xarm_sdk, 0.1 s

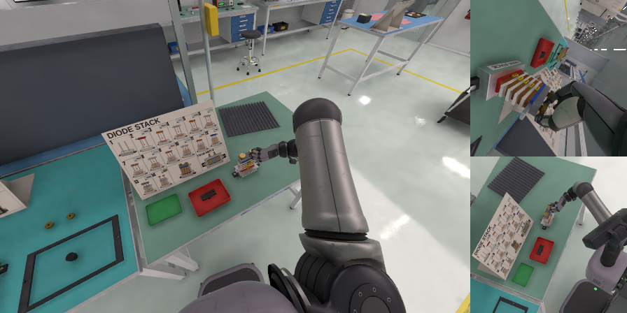R 531 -238 124, 82 38 -43, -41 91 2, 11, tips 12 23 105, 12 55 105, 6 36 62, -8 34 55. Base. Head -18 52. Camera 123 -25 674, 58 -19 -79, -31 -95 0
arm.set_servo_cartesian([530.6, -238.1, 123.5, 177.5, 64.8, -158.3])
arm.set_gripper_position(111)
arm.move_thumb(12.5, 22.6, 104.7)
arm.move_index(12.4, 55.3, 105.4)
arm.move_middle(5.6, 36.1, 62.0)
arm.move_ring(-8.1, 33.6, 55.4)
base.move(0.0, 0.0, 0.0)
head.move(-18.0, 52.0)

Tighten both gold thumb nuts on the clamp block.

arm.set_servo_cartesian([531.0, -238.0, 123.2, 177.5, 64.8, -158.3])
arm.set_gripper_position(0)
arm.move_thumb(20.4, 69.6, 72.7)
arm.move_index(23.4, 11.3, 71.4)
arm.move_middle(5.6, 36.1, 59.0)
arm.move_ring(-8.1, 33.6, 52.5)
head.move(-18.0, 51.9)
